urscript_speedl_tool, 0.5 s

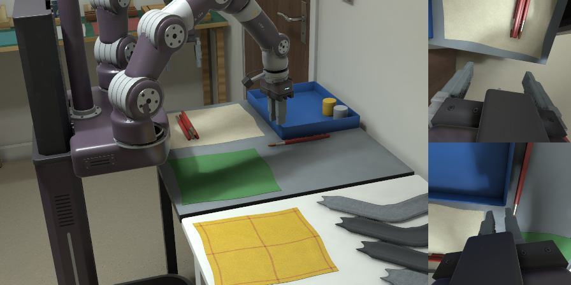R 151 696 1592, 4 100 4, 52 1 -85, 22. L -130 622 1882, 7 97 -25, -96 0 -26, 94. Base. Camera 766, -2 43 90, 100 5 0

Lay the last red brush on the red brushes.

speedl(in_tool([0.074, 0.089, 0.024, -0.03, 0.01, 0.53]), a=5) # right
rq_move(195) # right
speedl(in_tool([0.000, 0.000, 0.000, 0.00, 0.00, 0.00]), a=5) # left
rq_move(0) # left
set_base([0.000, 0.000, 0.000])
